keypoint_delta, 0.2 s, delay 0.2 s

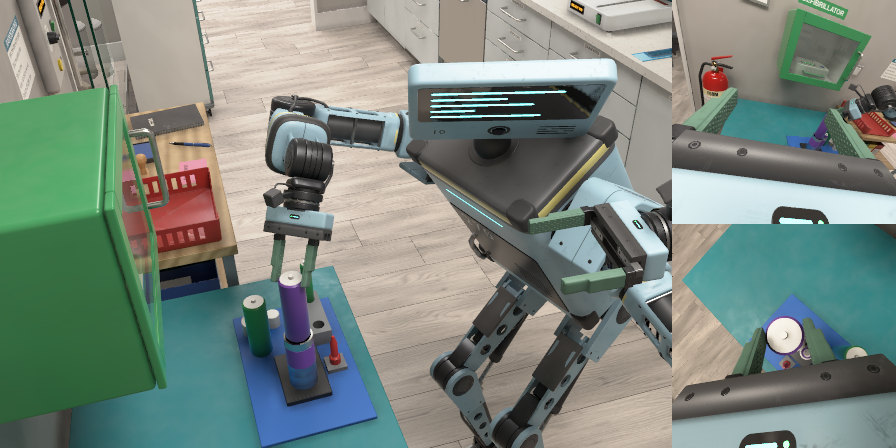R -130 762 951, -20 80 -57, -94 1 35, 46. L 243 556 714, -99 7 -11, -11 -4 99, 110. Base. Camera 1039, -4 57 82, 100 7 0

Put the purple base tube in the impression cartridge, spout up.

R500537501494499502505499498 L500500500 B500500500
